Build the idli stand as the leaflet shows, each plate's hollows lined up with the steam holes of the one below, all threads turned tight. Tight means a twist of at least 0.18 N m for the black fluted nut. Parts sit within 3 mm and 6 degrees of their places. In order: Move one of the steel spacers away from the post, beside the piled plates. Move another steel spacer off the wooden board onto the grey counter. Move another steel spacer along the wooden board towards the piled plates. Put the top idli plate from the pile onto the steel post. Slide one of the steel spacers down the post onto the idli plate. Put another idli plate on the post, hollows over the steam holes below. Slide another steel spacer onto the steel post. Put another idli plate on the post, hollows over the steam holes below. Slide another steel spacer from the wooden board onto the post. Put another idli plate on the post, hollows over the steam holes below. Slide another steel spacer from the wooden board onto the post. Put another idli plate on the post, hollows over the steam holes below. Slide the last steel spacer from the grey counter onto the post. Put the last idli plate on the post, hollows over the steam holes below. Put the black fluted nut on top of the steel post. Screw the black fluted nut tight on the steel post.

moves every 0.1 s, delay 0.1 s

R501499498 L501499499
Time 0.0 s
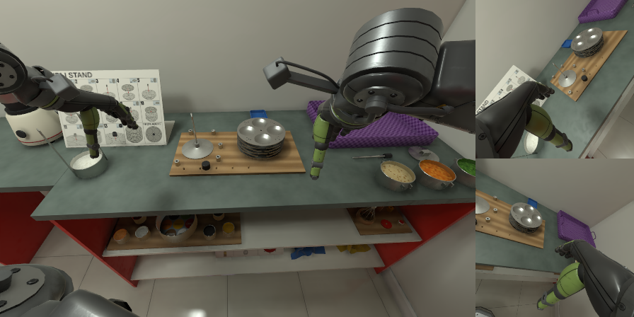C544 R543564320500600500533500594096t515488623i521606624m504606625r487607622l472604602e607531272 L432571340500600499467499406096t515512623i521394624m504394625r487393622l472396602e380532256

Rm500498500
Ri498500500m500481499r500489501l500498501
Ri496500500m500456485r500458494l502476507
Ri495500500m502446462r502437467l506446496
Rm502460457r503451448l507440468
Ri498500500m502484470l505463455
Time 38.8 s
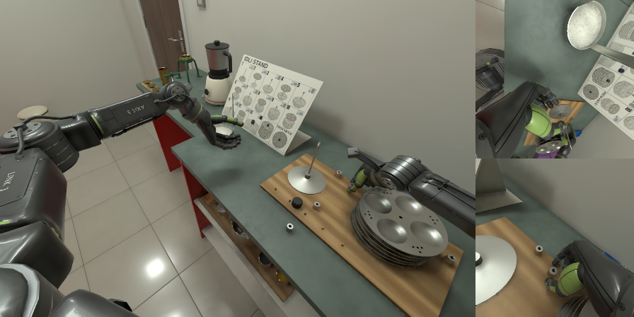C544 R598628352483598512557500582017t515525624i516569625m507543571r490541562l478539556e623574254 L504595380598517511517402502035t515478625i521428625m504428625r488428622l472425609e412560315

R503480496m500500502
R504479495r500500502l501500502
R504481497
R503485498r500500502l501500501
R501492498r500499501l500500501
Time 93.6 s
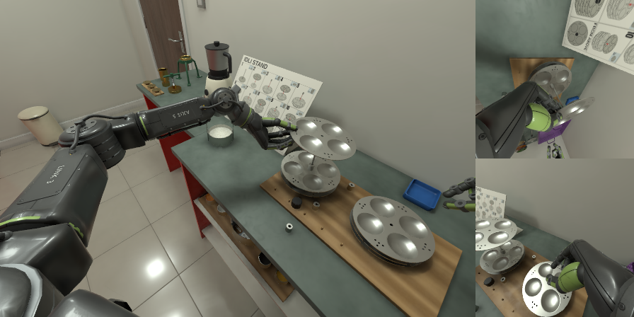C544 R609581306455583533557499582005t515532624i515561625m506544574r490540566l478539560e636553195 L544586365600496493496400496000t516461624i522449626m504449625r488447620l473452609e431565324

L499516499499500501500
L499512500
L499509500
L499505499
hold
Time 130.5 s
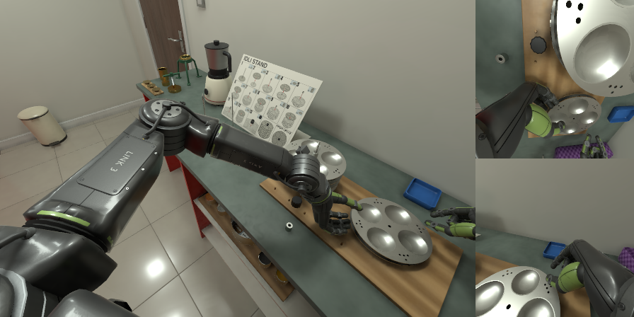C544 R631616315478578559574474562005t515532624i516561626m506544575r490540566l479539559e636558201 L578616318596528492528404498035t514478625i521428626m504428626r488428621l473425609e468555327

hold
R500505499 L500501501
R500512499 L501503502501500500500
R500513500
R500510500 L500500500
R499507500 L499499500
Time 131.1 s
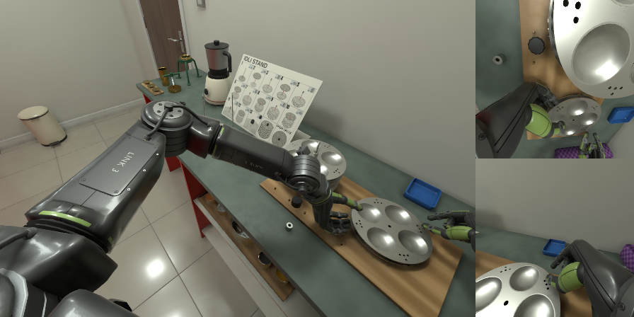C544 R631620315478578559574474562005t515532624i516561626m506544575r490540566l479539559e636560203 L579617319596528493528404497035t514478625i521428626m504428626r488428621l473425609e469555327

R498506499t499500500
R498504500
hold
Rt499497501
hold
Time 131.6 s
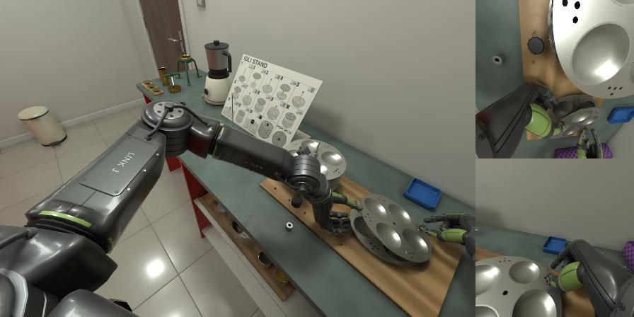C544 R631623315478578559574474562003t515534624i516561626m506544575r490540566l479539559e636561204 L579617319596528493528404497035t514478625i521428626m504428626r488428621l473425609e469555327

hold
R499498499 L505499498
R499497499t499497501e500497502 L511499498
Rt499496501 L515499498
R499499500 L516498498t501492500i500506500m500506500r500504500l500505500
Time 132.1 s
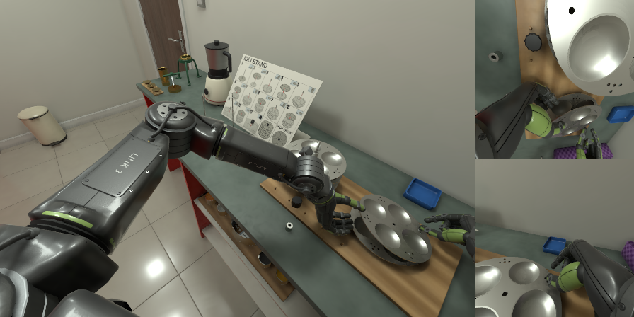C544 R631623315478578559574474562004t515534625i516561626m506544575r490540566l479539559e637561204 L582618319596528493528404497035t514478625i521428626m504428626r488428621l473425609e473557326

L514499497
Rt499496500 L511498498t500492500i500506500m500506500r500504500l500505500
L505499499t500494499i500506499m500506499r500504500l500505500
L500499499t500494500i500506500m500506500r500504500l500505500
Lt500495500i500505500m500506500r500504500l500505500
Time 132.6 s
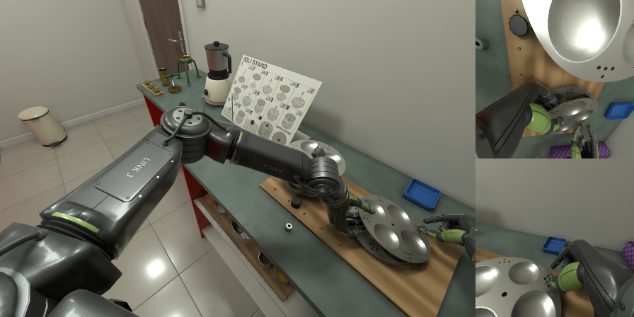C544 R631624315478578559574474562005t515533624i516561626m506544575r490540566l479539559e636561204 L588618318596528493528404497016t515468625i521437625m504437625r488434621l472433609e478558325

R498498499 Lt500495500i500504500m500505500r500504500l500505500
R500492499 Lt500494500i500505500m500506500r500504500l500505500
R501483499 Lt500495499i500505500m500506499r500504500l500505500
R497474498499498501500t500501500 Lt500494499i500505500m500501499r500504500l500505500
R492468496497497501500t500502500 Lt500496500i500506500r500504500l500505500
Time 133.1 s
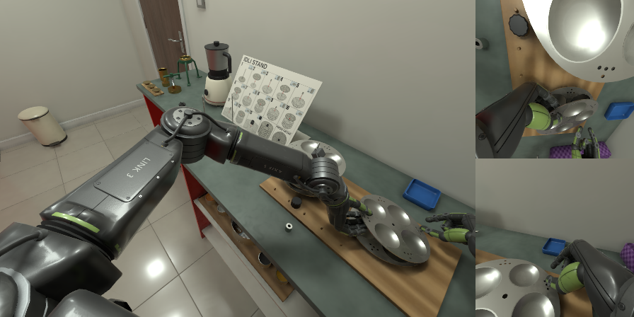C544 R631620315478578558574474563008t514530625i516561626m506544575r490540566l479539559e636559201 L588618318596528493528404497001t515460624i521444626m504445626r488440621l472441609e478558325

R486463494496495503500t500503500 Lt500495498i500503499m500503499r500510500l500507500
R480460493495493504500 Lt501484493i499509495m501506498
R476459492494492504500 Lt503474487i499514493m501509497
R474460491493492505500 L499498500t503472486i499515493r500504498
R474461491493491505500 L498491501499500499500m500507497r500504498
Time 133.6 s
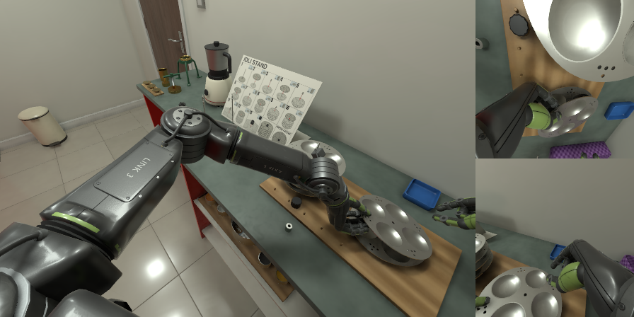C544 R624602312468581550568483571005t515533625i516561626m506544575r490540566l479539559e635555196 L588618318596528493528404497000t516458624i521446625m504446625r488448622l472448609e478558325

R475463492494492504500 L496483502
R478467493494493504500 L492475506500500497500
R481473494495494504500 L489469510500500495500
R486480495497495503500 L486464513500500494500
R490486496498497502500 L483460515500500493500
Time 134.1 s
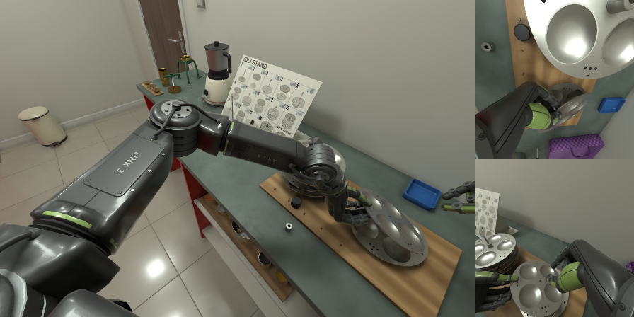C544 R612584307456583535559497581005t515533625i516561626m506544575r490540566l479539559e635553195 L586608321597524493524403497000t516458624i522446625m504447625r487449622l472449609e472554327

R494491498 L482458517500500492500
L480459518500500492500
L477462522500500492500
L474468526500500491500
L470476530500500491500
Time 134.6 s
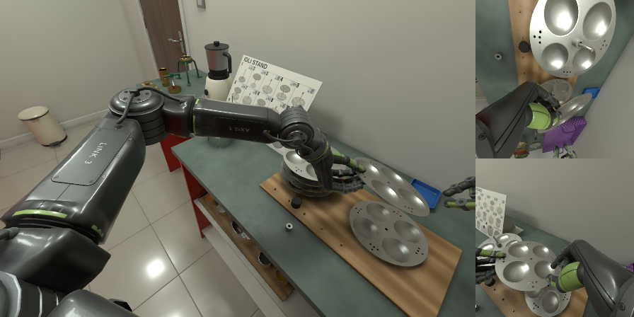C544 R609580306454583532557499582005t515533625i516561626m506544575r490540566l479539559e635552196 L576587331599512493511401497000t516458624i522446625m504447625r487449621l472449609e456549328

L467484532500500491500
L466490535500500491500
L465495536500500492500
L465496535500500492500
L467496533501500492500
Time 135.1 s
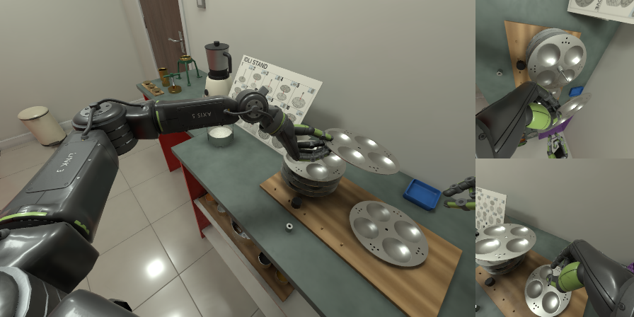C544 R609580306454583532557499582005t515533625i516561626m506544575r490540566l479539559e636552195 L557578351600495493495400498000t516458624i522446625m504447625r487449621l472449609e435559326

R499499499 L471497529501500493500
L476497524500500494500
L482497517500500496500
L488498511500500497500
L493498505t502473487i497516493r501504498
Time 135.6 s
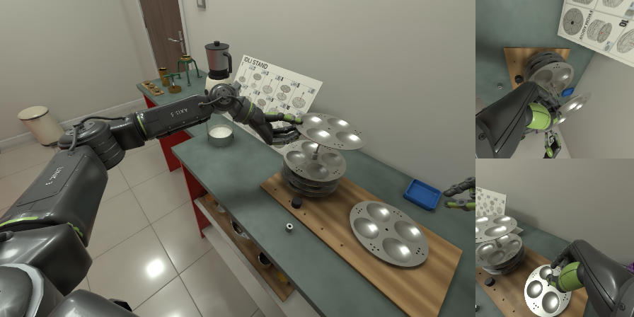C544 R610580306454583532557499582005t515533625i516561626m506544575r490540566l479539559e636552195 L545577364599485493485401497000t516458624i522446625m504447625r487449621l472449609e430565324

hold
L499499499
Lt502473487r501500500
hold
L499497499502499499500
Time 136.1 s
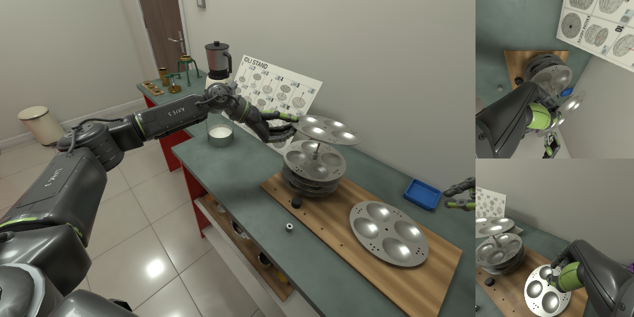C544 R609580306454583533557499582005t515533625i516561626m506544575r490540566l479539559e636552195 L544577365598484493484401497000t516458624i517445625m504448624r488452620l472449609e430566323

L499495500505499500500
L499494500507499501500r499499500
L500493500508499501500
L500492500509499501500t502474487r500501499
L500492500509499501500e499491501
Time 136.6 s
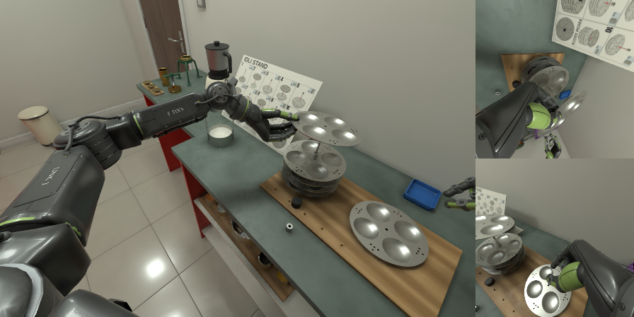C544 R609580306454583533557499582005t515533625i516561626m506544575r490540566l479539559e636552195 L544575366599486493485402488000t515458624i517445625m504448625r488450621l472449609e429564323

L499494500507500500500e499491501
L499495500504500500500e499495500
L499497500502499500500e500499500
Le501502500
Lt501474487
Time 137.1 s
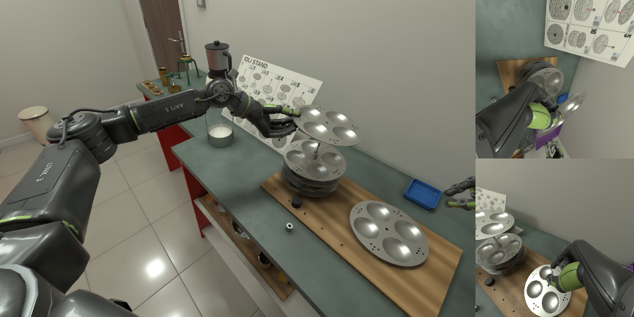C544 R610580306454583533557499582005t515533625i516561626m506544575r490540566l479539559e636552195 L544572366599488493487404477000t515458624i517445625m504448624r488451620l472449609e428561324

hold
L499499499
L498505499
L498513499500501500500
L498521500
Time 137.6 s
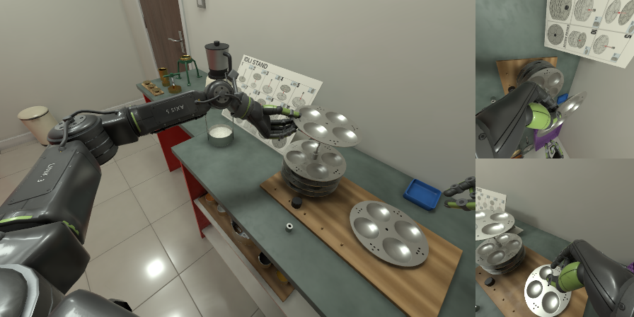C544 R609580306454583532557499582005t515533625i516561626m506544575r490540566l479539559e636552195 L544574366599488493487404477000t515458624i517445625m504448624r488451620l472449609e428561323

L499524500500501500500
L499524499t500474487i503517492m501505497
L499520499
L499516499i500516493
L499513499i495509497
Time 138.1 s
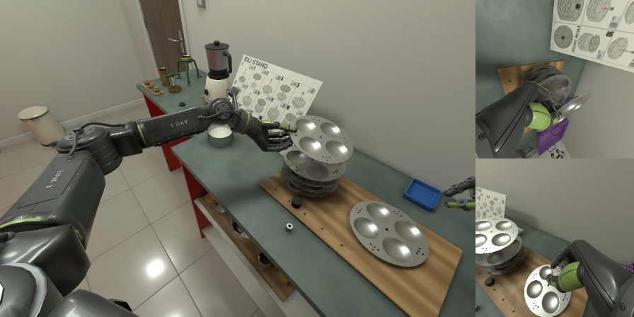C544 R610580306454583532557499582005t515533625i516561626m506544575r490540566l479539559e636552195 L544586366599489491487403477000t515459624i525448624m504447624r488449621l472449609e429568323

L499511499
L499509499t501473487i497512495
Li498516493
L499500499
hold
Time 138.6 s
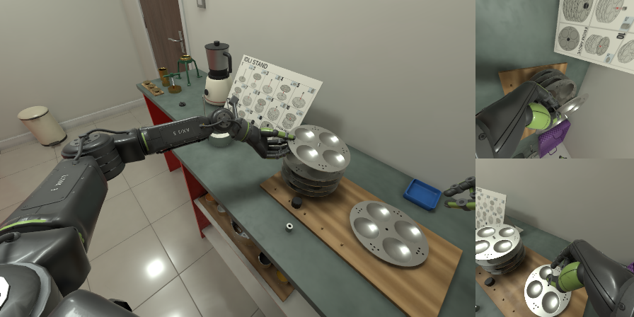C544 R609580306454583532557499582005t515533625i516561626m506544575r490540566l479539559e636552195 L544592366599489491487403477000t515458624i521445626m504447624r488450620l472449609e429571322

hold
hold
R491502500499500499500t500495500i499505500 L499503499500501501500
R483507501t500492500i499508500 L499508500500501503500
R474512503499499498500 L499510500500500503500
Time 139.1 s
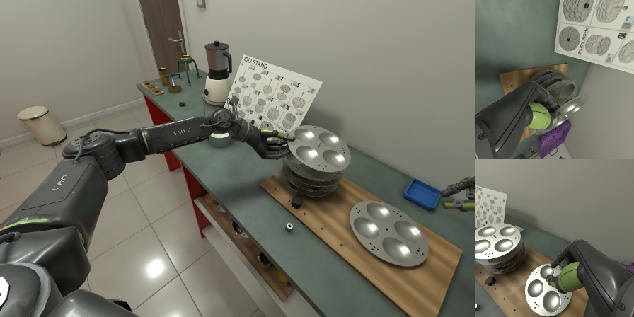C544 R606582306454583532557500582011t515529625i515565626m506544575r490540566l479539559e636552197 L544594366599491490489403477000t514458624i520445625m504447624r488450620l472449609e430571322

R467516504498500498500e503496518 L499509499500500503500t502480492i500512495m500504499
R460519504498500497500e503494526 L499505499t500493498i500504499m500501500r500501500
R455521505498500497500 Lt500501500i500499500m500499500r500499500l500499500
R454523505498500497500 Lt500503500i499497500m500497500r500496500l500496500
R454523505498500497500 Lt500504500i499495500m500495500r500494500l500495500
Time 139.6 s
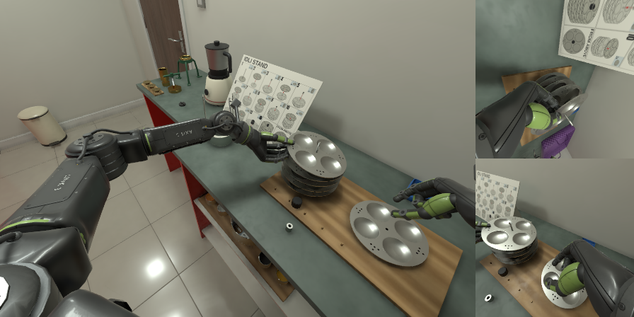C544 R588592308458586529557500583016t514525625i515568626m506544575r490540566l479539559e637550208 L544597366599494490492403477000t514460624i520444626m504446625r488449621l472448609e430571323

R453523505498500497500 L499499499t500510500i500491500m500491500r500492500l500489500
R453523505497500497500 L498499499t501508500i501493500m500493501r500491501l500492500
R454523505497500497500e487505560 L493499499i501497500l500493500
R455523505498500497500e481507561 L488499500r500496501l500496500
R455523505498500497500e476511558 L485499500i501501500m500499500
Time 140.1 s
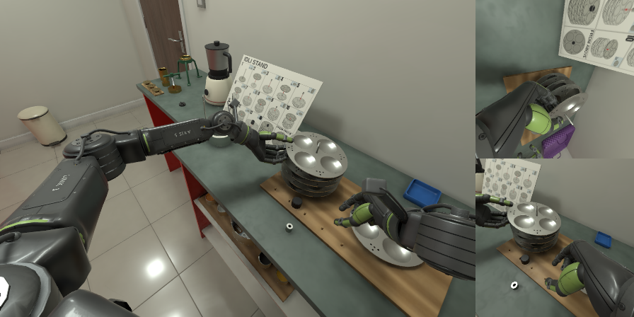C544 R563605311463590525556500583016t514525625i515568626m506544575r490540566l479539559e634553236 L543597366599494490492403477018t515469624i520435626m504437625r488438621l472436609e429571322

R458525505498500497500e472518553 L484500499
R467526506499500498500e475519540 L485498500
R477526505e479517527 L487497500t500506500i500495500m500495500r500494500l501494500
R488521504 L488495498t500509500i500492500m500491500r500491500l501491500
R494514503500500500500 L488491496499498501500
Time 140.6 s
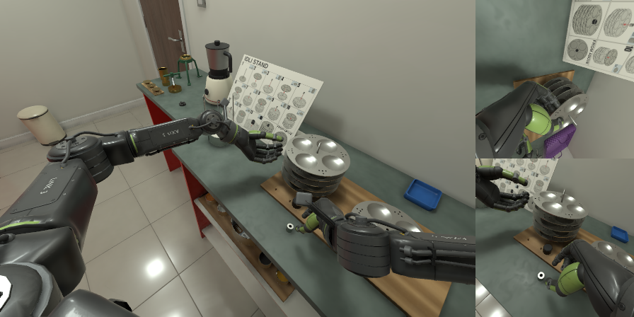C544 R546619314467591523556500583016t515525625i515568626m506544575r490540566l479539559e621561261 L535597367599494490492403478024t515472624i521433626m504434625r488433622l472431609e424571319

R498508501 L489492492497494503500m500496500l500496500
L490495487495490504500
L491497484494488504500
L492499482493486505500e489479497
L493500481493485506500e492478498
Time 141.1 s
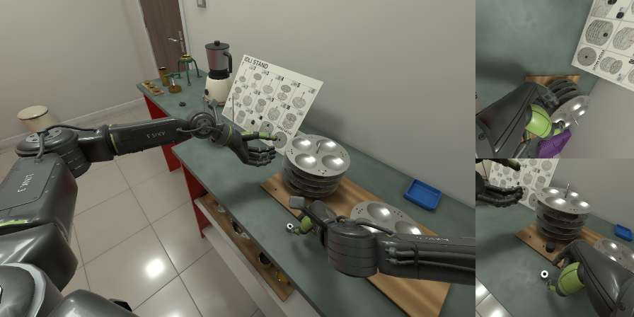C544 R545622315467591523556500583016t515525625i515568626m506544575r490540566l479539559e619564263 L529595361600501509502401486035t515478624i521428626m504428625r488428622l473425609e415562317

L494499481492485505500
L494499482492485505500
L493500483492486505500
L494500485493487504500
L495499487495489504500
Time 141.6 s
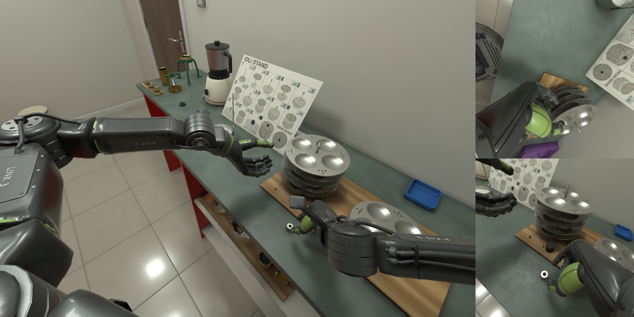C544 R545622315466591523556500583016t515525625i515568626m506544575r490540566l479539559e619564263 L525595354594512532512401500035t515478624i521428626m504428625r488428622l473425609e413557316

L497499490496492503500
L499499493497495502500
L500499496498497501500
hold
hold
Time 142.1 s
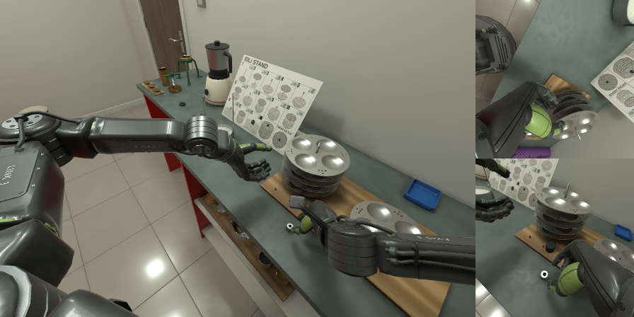C544 R545622315467591523556500583016t515525625i515568626m506544575r490540566l479539559e619564263 L524596351589518542516402508035t515478624i521428626m504428625r488428622l473425609e413556316

hold
hold
R500499498 L501499498
R501500498
R501500498 L501499498
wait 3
R498505501
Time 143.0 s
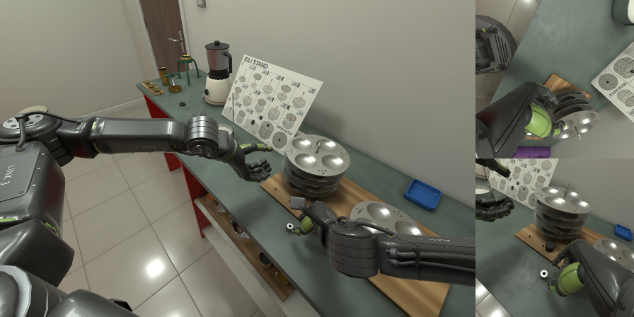C544 R545622315466591523556500583016t515525625i515568626m506544575r490540566l479539559e619564262 L524596350589518542516402508035t515478624i521428626m504428625r488428622l473425609e414556317

R496511502501500499500
R494515503
R494516503
R495514503
R496510501e495505504
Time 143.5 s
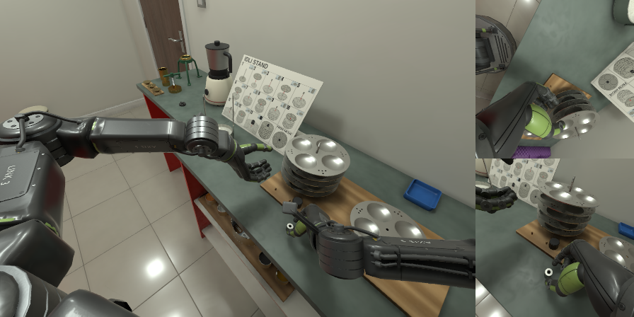C544 R543629316467592523556499583016t515525625i515568626m506544575r490540566l479539559e617569265 L524596350589518542516402508035t515478624i521428626m504428625r488428622l473425609e414556317

R498505500
hold
hold
Rt500507500i500494500
hold
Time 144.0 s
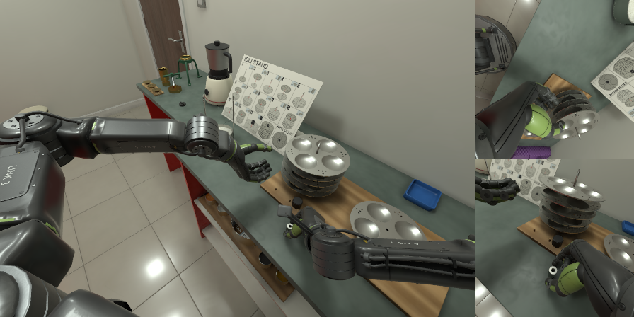C544 R542632317467592523556499583016t515525625i515568626m506544575r490540566l479539559e615570266 L524596350589518542516402508035t515478624i521428626m504428625r488428622l473425609e414556317

Rt500506500i500494500
Rt501505500i501494500
Rt501505500i501494500
Rt500503499i500496499
Rt501507497i501493497m500500498r500500498l500500499
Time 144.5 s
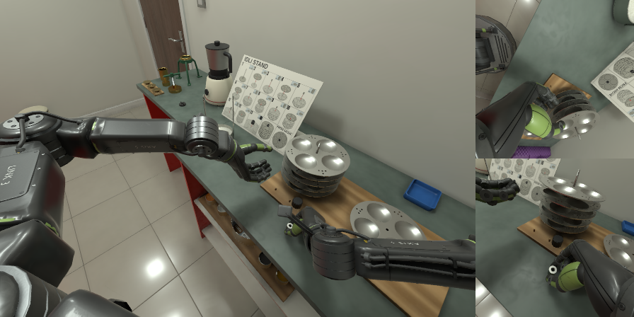C544 R542632317467592523556499583005t515532625i516561626m506544575r490540566l479539559e615570266 L524596350589518542516402508035t515478624i521428626m504428625r488428622l473425609e414556317

Rt501511496i502489496m500500497r500500497l501500497
R500498499t501512496i502489496m500500497r500500497
R499491498m500500497r500500497l501501497
R499482498i501489496m500500497r500500497
R501473500m500500497r500500497l500500498
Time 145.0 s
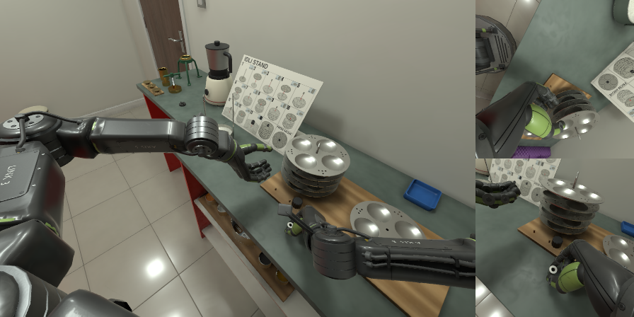C544 R541630317467592523556499583004t515533624i516560625m506544571r490540562l479540556e615570266 L524596350589518542516402508035t515478624i521428626m504428625r488428622l473425609e414556316

R504465504500501500500m500500497r500500497l500500498e504477501
R507459508e504471500
R509455511500502500500m500500497r500501497l500501498e507471497
R511453514e506471496
R514455517500502500500m500500497l500501498e505472494
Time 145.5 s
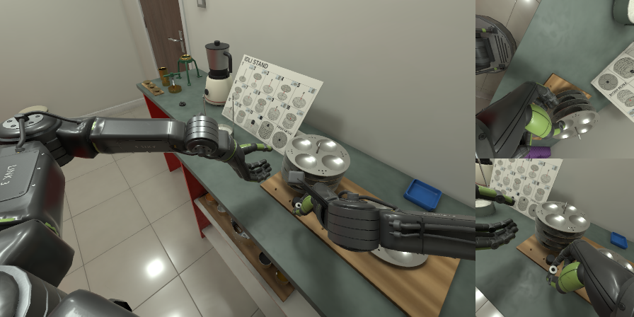C544 R545609321468592524558499581004t515533624i516560625m506544566r491541558l479540553e618558265 L524596350589518542516402508035t515478624i521428626m504428625r488428622l473425609e414556316

R518460524500502500500m500500497r499501499e504477494
R522467529500502500500e505484493
R526473534500502500500e503489495
R528478536501502500500m500501499r500501499l500501500e501491497
R528481537501502500500e499493500
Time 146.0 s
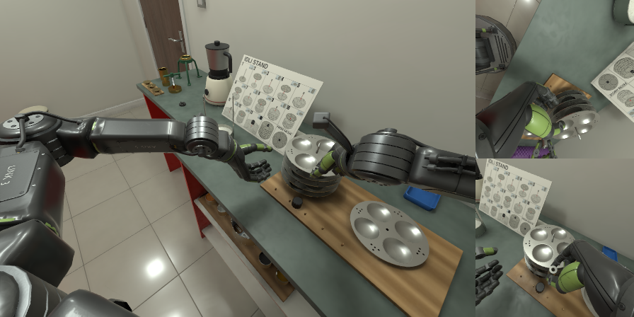C544 R557590339469592525561499579005t515533624i516560625m507544563r490542557l478541551e620545262 L524596350589518542516402508035t515478624i521428626m504428625r488428622l473425609e414556316

R527483535501502500500e497496503
R524488531e496499505
R521493527500501500500e495499506
R515497520500501500500
R510498513
